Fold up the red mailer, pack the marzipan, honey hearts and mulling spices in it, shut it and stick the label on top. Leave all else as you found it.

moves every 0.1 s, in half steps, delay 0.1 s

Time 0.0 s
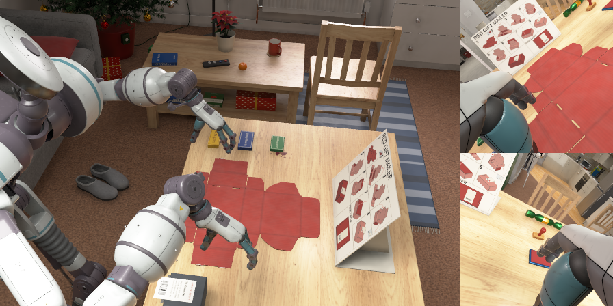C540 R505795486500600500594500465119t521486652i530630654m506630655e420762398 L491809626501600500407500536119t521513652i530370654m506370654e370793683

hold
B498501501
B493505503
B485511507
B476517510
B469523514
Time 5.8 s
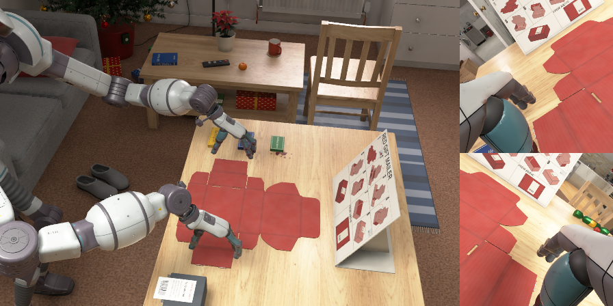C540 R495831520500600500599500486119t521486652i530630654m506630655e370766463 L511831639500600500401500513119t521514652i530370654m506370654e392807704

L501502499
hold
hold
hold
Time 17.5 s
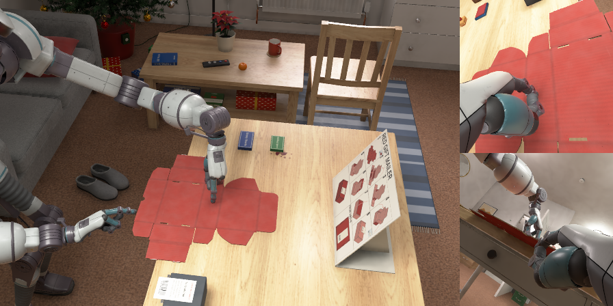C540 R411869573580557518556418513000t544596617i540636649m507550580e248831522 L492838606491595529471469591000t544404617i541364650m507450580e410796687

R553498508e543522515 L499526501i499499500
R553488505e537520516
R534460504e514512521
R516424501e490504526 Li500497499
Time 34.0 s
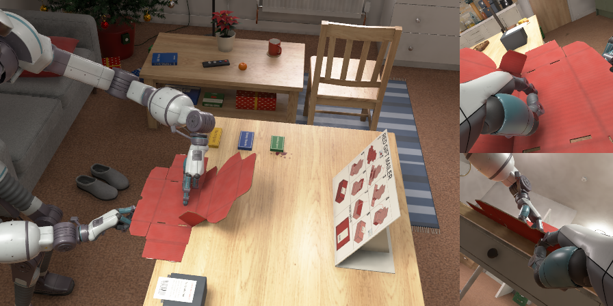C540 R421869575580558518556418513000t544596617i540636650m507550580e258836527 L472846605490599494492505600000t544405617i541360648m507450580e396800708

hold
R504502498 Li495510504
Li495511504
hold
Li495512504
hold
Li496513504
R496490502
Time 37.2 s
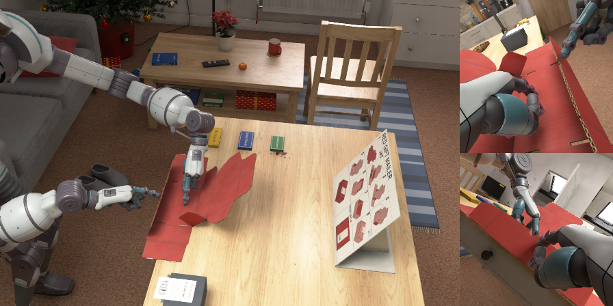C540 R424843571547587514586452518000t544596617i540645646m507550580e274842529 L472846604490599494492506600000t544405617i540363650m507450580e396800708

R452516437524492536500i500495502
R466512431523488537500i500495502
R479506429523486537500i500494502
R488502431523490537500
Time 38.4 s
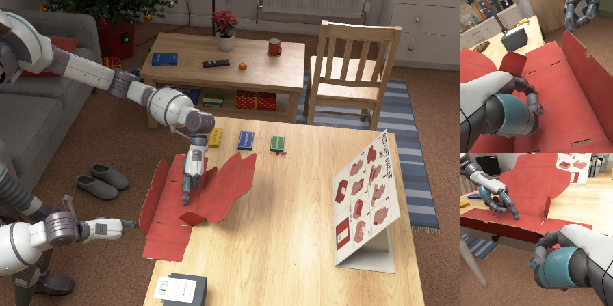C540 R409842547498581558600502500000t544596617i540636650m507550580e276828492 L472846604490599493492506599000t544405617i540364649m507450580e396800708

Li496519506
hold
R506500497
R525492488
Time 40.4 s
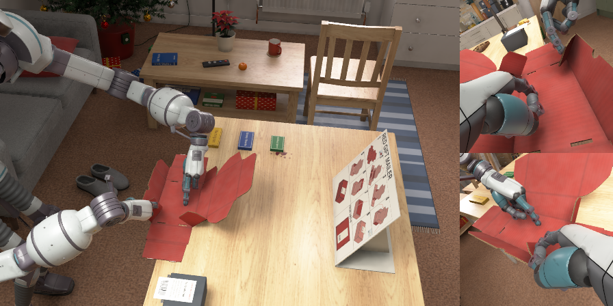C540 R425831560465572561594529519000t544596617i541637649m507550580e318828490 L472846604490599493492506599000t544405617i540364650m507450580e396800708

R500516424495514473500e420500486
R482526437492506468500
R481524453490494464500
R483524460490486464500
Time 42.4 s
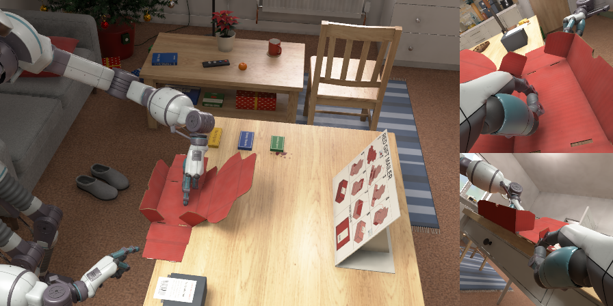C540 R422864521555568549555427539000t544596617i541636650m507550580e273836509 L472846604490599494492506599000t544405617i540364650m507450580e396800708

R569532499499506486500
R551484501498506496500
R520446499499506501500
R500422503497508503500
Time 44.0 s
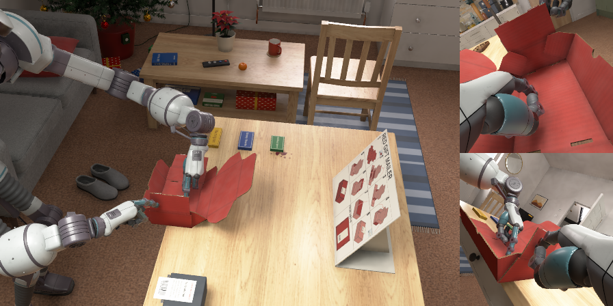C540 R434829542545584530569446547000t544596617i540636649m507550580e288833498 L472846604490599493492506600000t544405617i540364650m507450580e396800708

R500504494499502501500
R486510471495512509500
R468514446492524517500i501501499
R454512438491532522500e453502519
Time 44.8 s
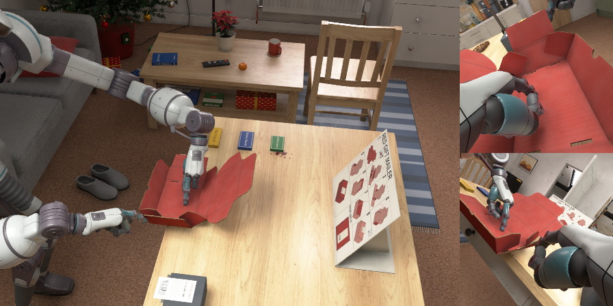C540 R419828530533594512589465530000t544596617i541638649m507550580e278834502 L472846604490599494492506600000t544405617i540364650m507450580e396800708

hold
Ri499499500
hold
hold
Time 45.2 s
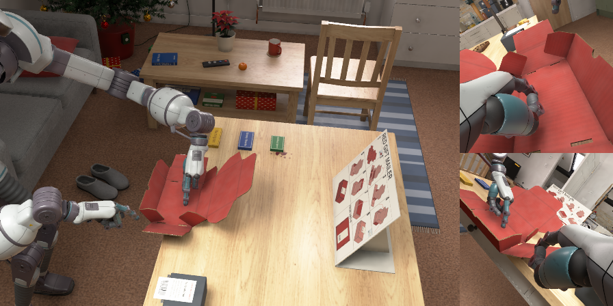C540 R414824531527596507592472527000t544596617i540636650m507550580e280834502 L472846604490599494492506600000t544405617i540364650m507450580e396800708

Li496519505
R503502500
R504502501
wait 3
Rt500498502i499500500
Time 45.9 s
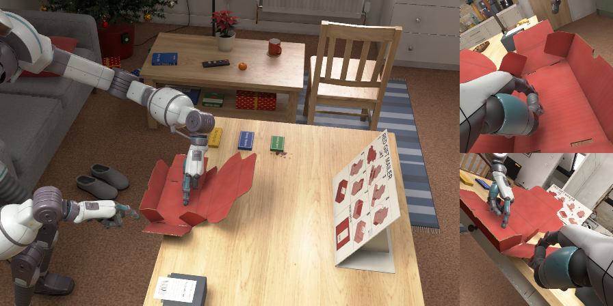C540 R414824532526596507592473527000t544596617i540636650m507550580e280834502 L472846604490599493492506600000t544405617i540364650m507450580e396800708

Rt498481518i494499501m500500502
Rt491443537i490496503m501502506
Rt483411535i489494504m501502509
Rt484419519i488494502m501501507
Rt485444501m500502506
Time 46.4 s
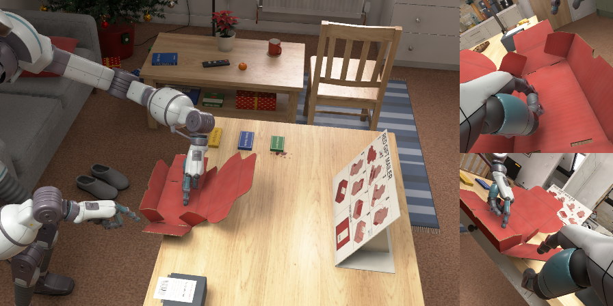C540 R414824532526596507592473527025t537547653i531634652m508551586e280834502 L472846604490599493492506600000t544405617i540364650m507450580e396800708

Rt491470494i495499500m500503505
Ri498503499
hold
R504502501t499502500i499499500
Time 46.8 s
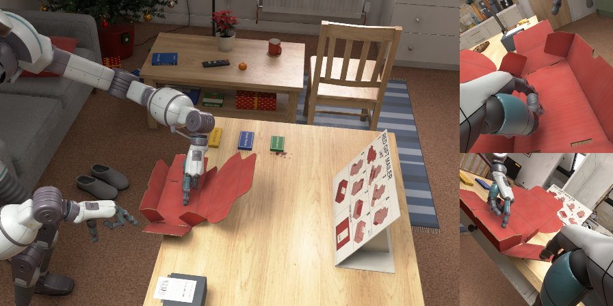C540 R414824532526596507592473527082t522489653i522628654m508554593e280834502 L472846604490599493492506600000t544405617i540364650m507450580e396800708

R516500523499504507500t499508501i499495501 Li497519505
R534498551499508516500t500511501i500492501
R549494573497512521500t500511501i500490501e628532542
R554492580497514524500t500511500i500490500e641528551 Li497518505
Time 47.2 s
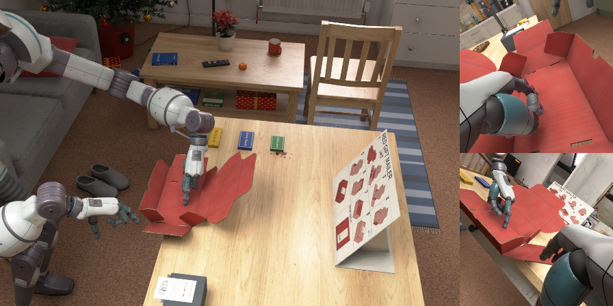C540 R417823536522597506594477525074t521494653i521623654m508555593e287836504 L472846604490599494492505599000t544405617i540364650m507450580e396800708

R554492580495514526500t500511500i500490500
R552492579497514524500t500504500i500495500
R552494579497514524500t500505500i500493501m500500499
R552492579497514524500t500499500i500499500m500499500
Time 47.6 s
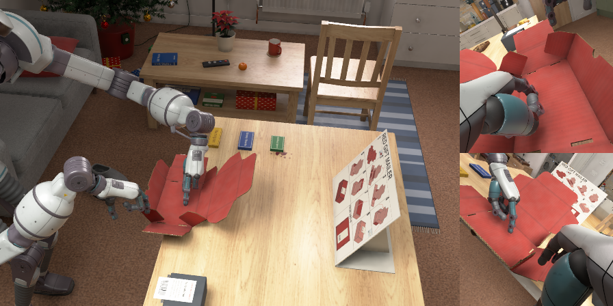C540 R426822552506600502598493516056t521507653i522611654m508555593e315840514 L472846604490599494492506599000t544405617i541364650m507450580e397800708

R551494580495512523500t500503500i500496500m500499500e621482544
R548498580497512521500t500508500i500492500m500500499e610474526
R539520569496510516500t500499500i499500500m500500499e576474500 Li496519505
R528544558499506510500t500500499i499500500m500501500e536484490
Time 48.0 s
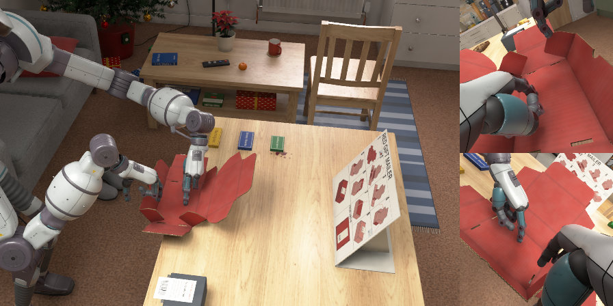C540 R434820568491600499599509507050t521509653i522606655m508554593e339837523 L472846604490599494492506599000t544405617i541364650m507450580e396800708

R516570536t500498500i500502500m500500501e490502488
R508584515e460514493 Li495519505
R517566499e469510496
R532530495
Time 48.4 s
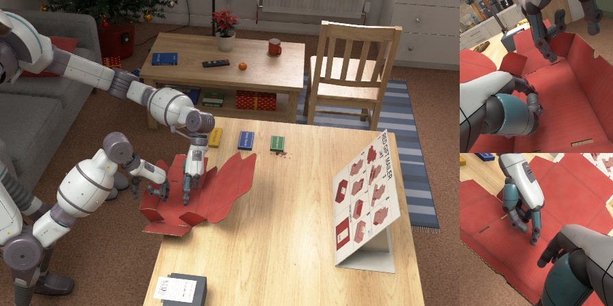C540 R438832576486599499599514504050t522509653i521606655m508554593e341836522 L472846604490599493492506599000t544405617i540364650m507450580e396800708

R548504493
R549506494
R542520493 Li496518505
R530538495
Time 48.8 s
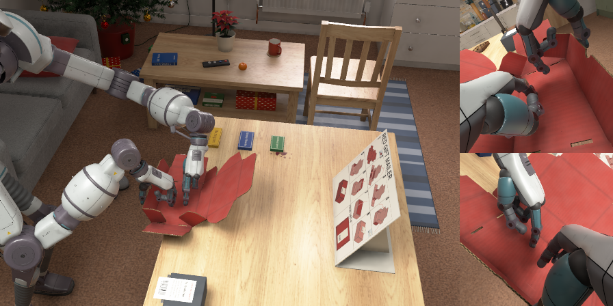C540 R445835575486599499599514504051t522509653i521606655m508554593e344835523 L472846604490599494492506600000t544405617i540364650m507450580e396800708

R517548497
R510544498500500500500
R504532498 L497500506518498501500
Ri500503500 L497454509e523466510
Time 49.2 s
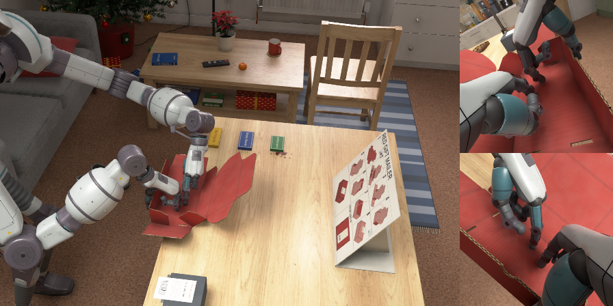C540 R449841575487599499599513504050t522509653i521604655m508554593e343836523 L472846604490599494492506600000t544405617i539364650m507450580e396800708

Rt499502500 L492426517517488505500i499517504e519456529
Ri500505500 L483418528512476508500i502497499
R499528499t500502499i501507500 L469440539510466512500i503488497
L466454545508462512500i503486497
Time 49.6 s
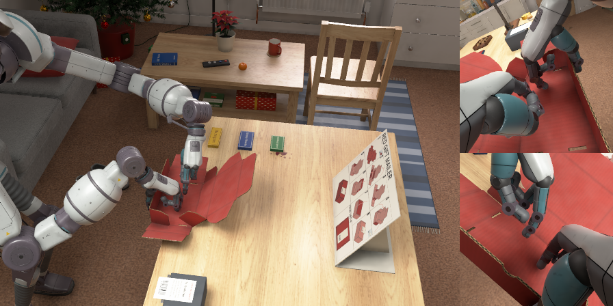C540 R449841575490600500599510504049t521509653i521602654m508554593e341836522 L469834607487599500484498599000t544405617i537381654m507450580e398794713

Ri500508500 L466464545506460514500i502489497
L469466545506460514500
Ri500509501 L468466544506462514500
Rt499500501i500510501 L468466544505462513500i500498499
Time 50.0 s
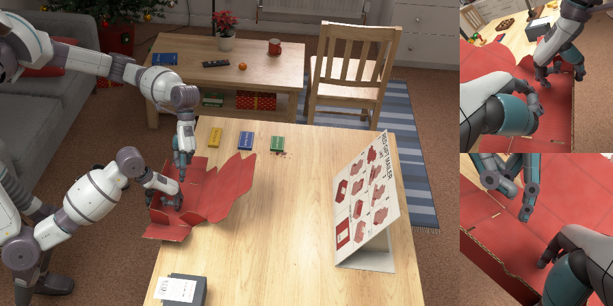C540 R449841575490600500599510504048t522510652i521603654m508554593e341836522 L461825616479598500458491590000t544405617i540366650m507450580e392790725

Ri501511501 L465470547503460514500
Ri501512500 L462476550501460514500
Ri501513499 L453492554493462513500
L446508559486464509500
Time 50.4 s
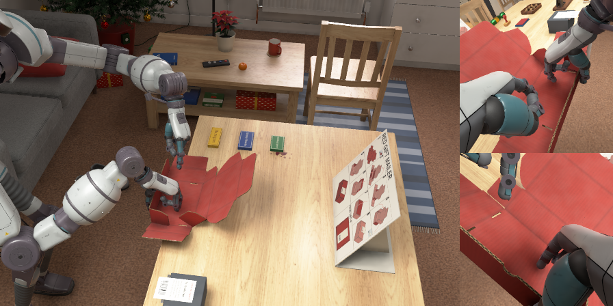C540 R449841575491600500599509504048t521510653i521603655m508554593e341836522 L453818625471596495436485576000t544405617i540364649m507450580e385786736

Ri500514499 L439522563482464508500
Ri500514500 L436526563479464508500
Ri500515500 L437528562479466508500
L436530560479466508500e391414585
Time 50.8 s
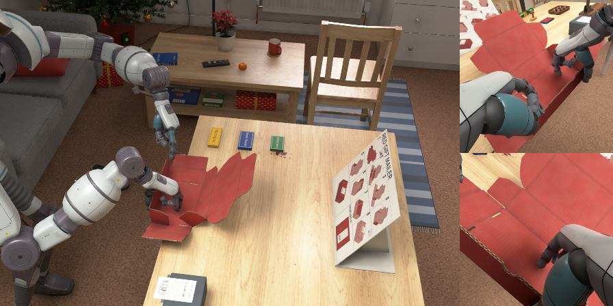C540 R449841575491600500599509504049t521510653i522604654m508554593e341836522 L440820637470593476420489559000t544405617i540364649m507450580e364780754

Rt501500500i501516499 L440534556479464508500e405390579
L441540549478464507500e422378567
L453560522477470504500
Ri500517499 L468584487477474501500
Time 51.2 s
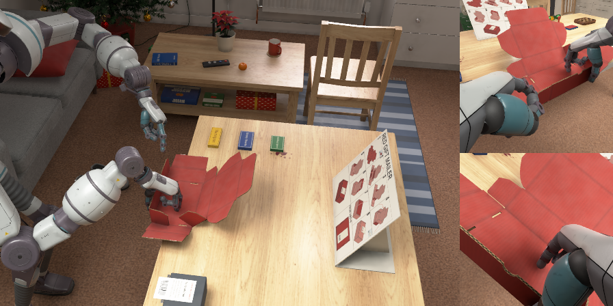C540 R449841575491600500599509504049t521510653i522604655m508554593e341836522 L427825647475586456408493539000t544405617i540364649m507450580e345760769

L488576472483482501500
Ri500517498 L499542483
Ri500518498
hold
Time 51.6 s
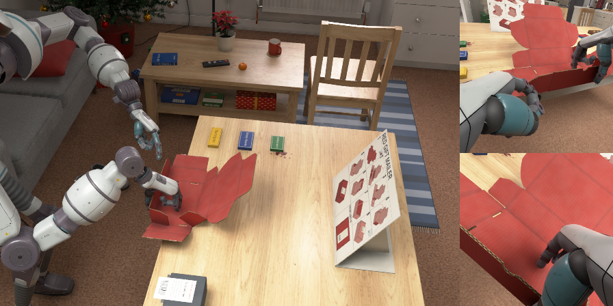C540 R449841575491600500599509504050t522509653i521605655m508554593e341837522 L422837644482581444404497527000t544405617i540364649m507450580e339764769

hold
Ri500518498
hold
L508504500
L510506501
hold
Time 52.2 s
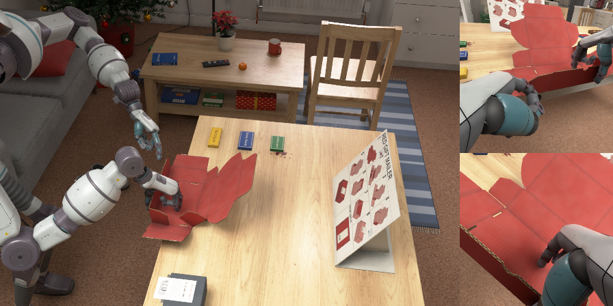C540 R449841575491600500599509504050t522510653i521606655m508554593e341836522 L423837644482581444404497527000t544405617i540364649m507450580e339764769

Rt499500499 L506504500
hold
hold
Ri500518498
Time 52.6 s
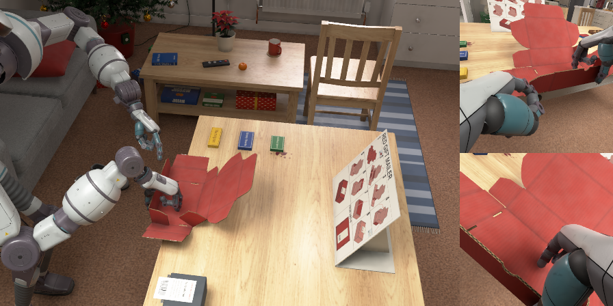C540 R449841575491600500599509504050t521510653i521606655m508554593e341836522 L423837644482581444404497527000t544405617i540364649m507450580e339764769

Rt500499500i501520497 L510504493
Rt500498500i501521497 L522508471
Rt500498501 L537510458501502501500
L555508470500504503500
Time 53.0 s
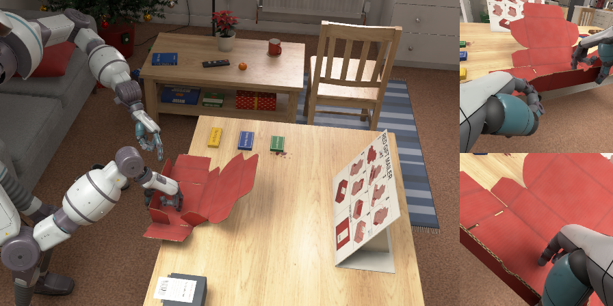C540 R449841575491600500599509504054t521509652i521612654m508554593e341836522 L424838642482581444404497527000t544405617i540364649m507450580e340768768

Ri500506500 L570500486500504506500
Rt500504500i500495502 L572490485499508513500
Rt501510500i501482503m500500498 L564482466499514521500
Rt501519499i502471503m500499496 L556478448501518528500
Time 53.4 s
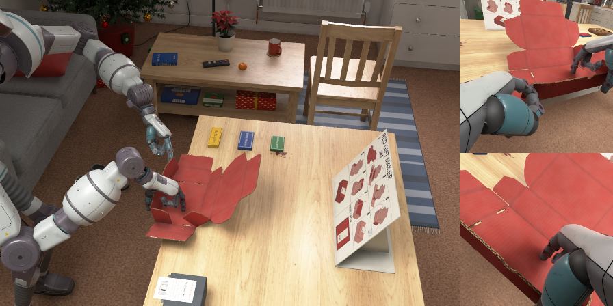C540 R449842575491600500600509504061t521508653i520624653m508554593e341837522 L436838637476580445405493531000t544405617i540364650m507450580e348778761

Rt502526497i504461501 L540480436503520530500i501499500
Rt501519498i503464501m500500496 L512484432502518527500
Rt501510499i503472501m500500496 L483488436502514521500i502499499
Rt500506499i502482500m500500496 L458494448502508513500
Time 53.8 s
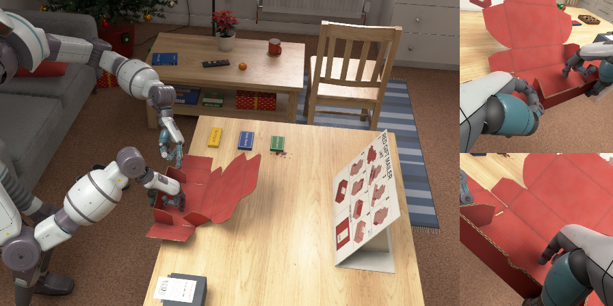C540 R451841575492600500600508504037t522524653i521610654m508554589e341836522 L443833627455573449413475542000t544405617i539364650m507450580e365788749

Rt500503500i502487500m500500496 L453498462500504506500i502500500
Rt500501500i501493500m500500496 L467504480500502503500
Rt500501500i501495500m500500496 L496502499500502500500i502503501
Rt501500500i501497500m500501498 L532502527500500497500i501506502
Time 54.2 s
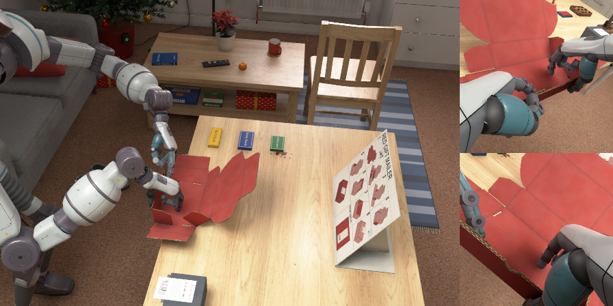C540 R450841575492600500600508504036t521522653i521604654m508554584e341836522 L435832619449571451416470544000t544405617i540359648m507450580e367791746

Rt501499500i501498500m500501500 L551506550498496490500i501507503
Rt501498500m500501503 L542516572498488479500i500505502
Ri500499501m500500504 L514518582495482479500i499501501e434452562
Rt500499500m500500505 L499502598493482496500i499499500e436432569
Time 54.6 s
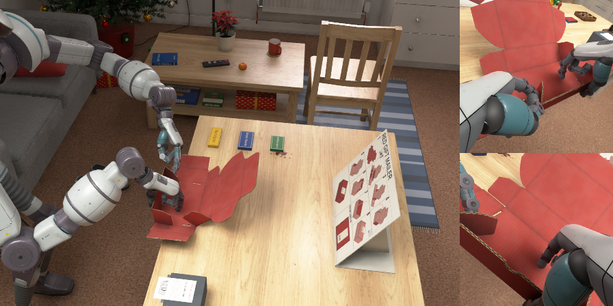C540 R450841575491600500600509504038t521520653i521604654m508555583e341836522 L442833627456574449412476542000t544405617i541365650m507450580e364788749

Rt500501500i501498501m500500504 L509486599489486515500
Rm500500504 L550488576490488523500
L591500543490490523500
Rm500500502 L617506513491492519500
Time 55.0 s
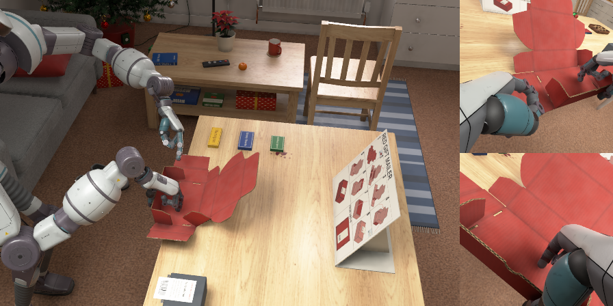C540 R450841575491600500600509504039t522520653i520605654m508555588e341836522 L444831645459569440409475533000t544405617i541364650m507450580e355778759

L623510500494494516500
Rm500500501 L623510491495494514500
Rm500500501 L617518486496494513500
L596542467497496509500e574534424
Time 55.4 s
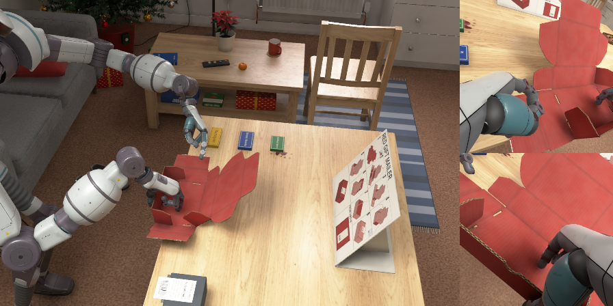C540 R450841575491600500600509504039t522520653i521604654m508555590e341836522 L467832646454560434411466531000t544405617i540364650m507450580e369788746

R496526499m500500501 L571556456
L538544467501498501500
L515518487
hold
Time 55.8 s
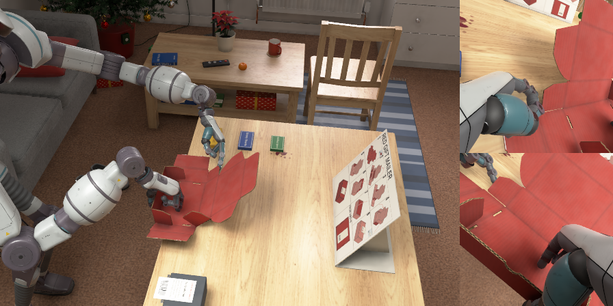C540 R450841575491600500600509504039t522520653i521604654m508554591e341836522 L482839640452556433413462530000t544405617i540364650m507450580e381794733

hold
hold
hold
hold
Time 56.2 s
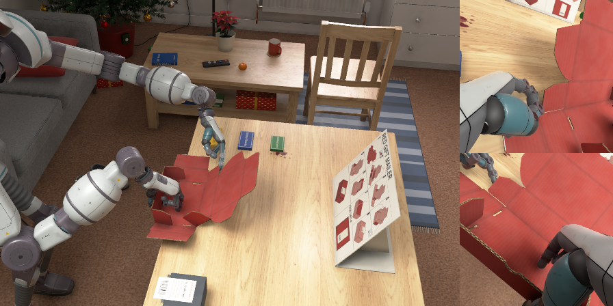C540 R450841575491600500600509504039t522520653i521604654m508554591e341836522 L482840640453557433412463529000t544405617i540364650m507450580e381794733

L501504499
hold
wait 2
L497504470500496500500
L490502447500494500500
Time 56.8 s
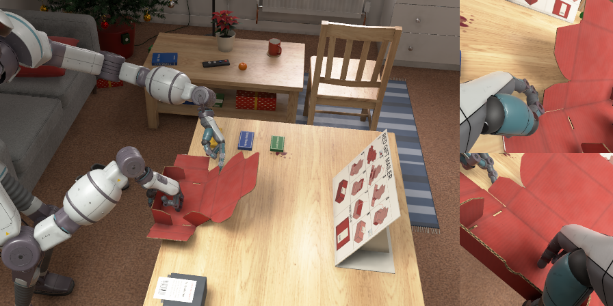C540 R450841575491600500600509504039t522520653i521604654m508554591e341836522 L482840640453557432412463529000t544405617i540364650m507450580e380794733

L474492451
L464478483
L449472505
L437476507501500499500i500500499
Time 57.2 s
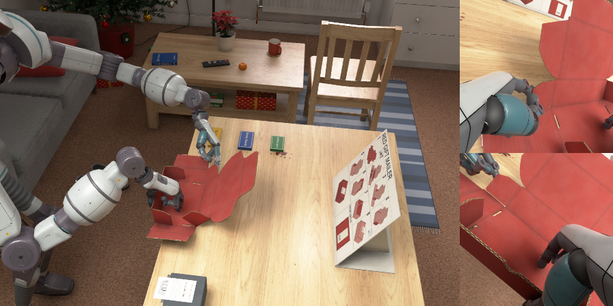C540 R450841575491600500600509504039t522520653i521604654m508554591e341836522 L476837632455557431411463527000t544405617i540364650m507450580e378795734

L432484491501500496500
L437490474501502493500
L454492452501504490500i499502501
L476494437501504490500
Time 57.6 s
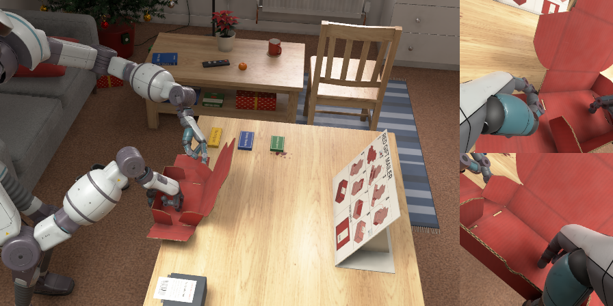C540 R450841575491600500600509504039t522520653i521604654m508554591e341836522 L463833630458560432410466526000t544405617i540362648m507450580e370792743

L504500428503502491500i500503501e526516469
L524510427503502491500i501502501
L537522434
L535532442500502497500i501501501
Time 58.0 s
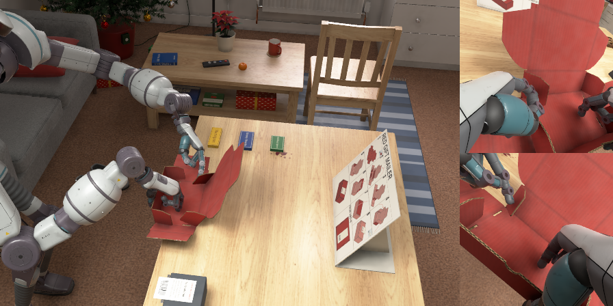C540 R450841575491600500600509504039t522520653i521604654m508554591e341836522 L464834616461564434408472527000t544405617i539365650m507450580e374795738

L524526465i501500500
L511510491
L498482528i500498499
L494462557500498503500
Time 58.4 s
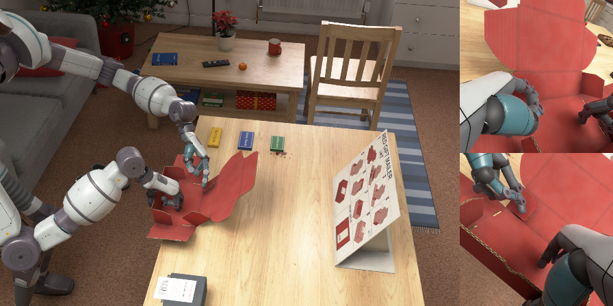C540 R450841575491600500600509504039t522520653i521604654m508554591e341836522 L467837611461564434408472528000t544405617i541366650m507450580e378799731

L504462581497498509500i500497499
L519478583495498512500
L531500561485502505500i500499500
L534514534476504494500
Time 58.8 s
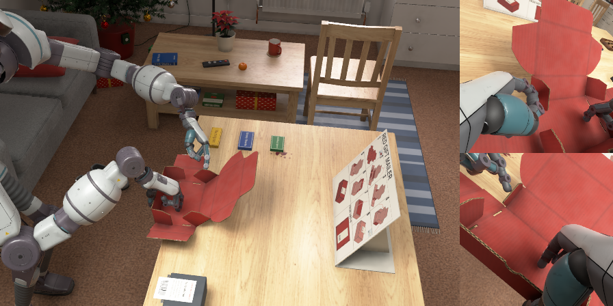C540 R450841575491600500600509504039t522520653i521604654m508554591e341836522 L468830626459561432409469527000t544405617i541363649m507450580e375793738

L533526517470504488500i500501500
L535524516468502487500
L536524514468502487500
L536526514468502487500
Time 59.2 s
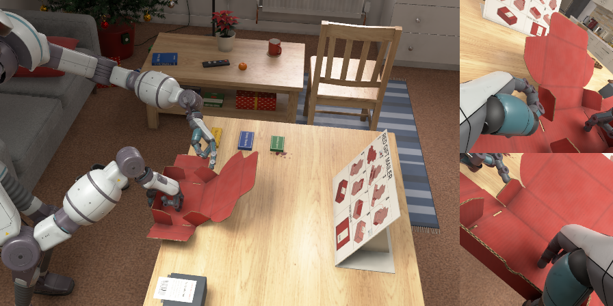C540 R450841575491600500600509504039t522520653i521604654m508554591e341836522 L475833630461549422408483535000t544405617i540364649m507450580e371800735

L534526513468502487500e494554448
L532524513470502488500e498548446
L522516509480502492500e501530463
hold
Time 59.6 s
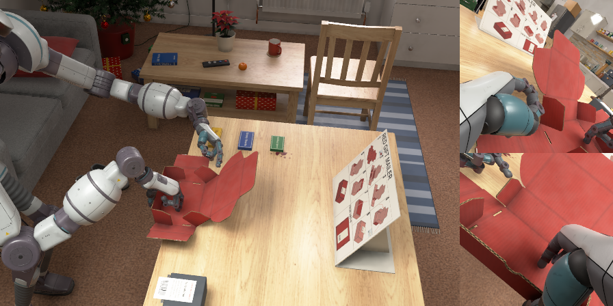C540 R450841575491600500600509504039t522520653i521604654m508554591e341836522 L481837632464535414408499538000t544405617i541364649m507450580e369810725

hold
hold
hold
Lt500502503i499498499m500500501
Lt501524524i497492496m500497517
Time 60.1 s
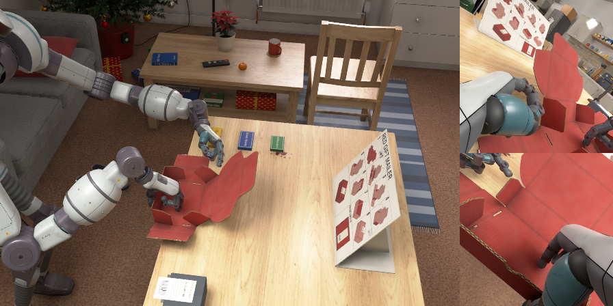C540 R450841575491600500600509504039t522520653i521604654m508554591e341836522 L481837632464534413408500539000t544405617i540364649m507450580e369812723

Lt495572539i493484489m499474547
Lt485618521i492482486m499428558
Lt478614492i492488489m498399535
Lt485571480i496490490
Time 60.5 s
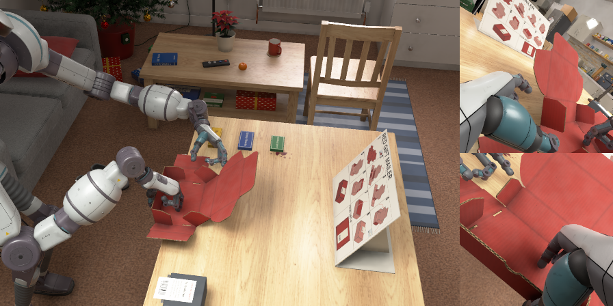C540 R450841575491600500600509504039t522520653i521604654m508554591e341836522 L481837632464534413408500539093t536491655i533347638m506408638e369812723

Lt492534480m500458492
Lt496512490m500483492
Li500499499
L501508487499500501500t497494505i500510511m500507509
